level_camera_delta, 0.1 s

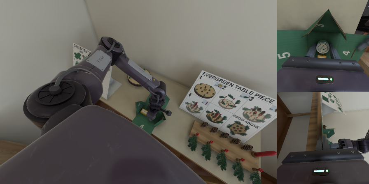R 29 717 169, -38 0 93, 0 -100 0, 1. L 96 701 287, 0 100 0, -55 0 -83, 44. Base. Camera 717, 0 82 58, 100 0 0

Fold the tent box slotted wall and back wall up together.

R500500500500500500499 L500500500500500500513 B500500500
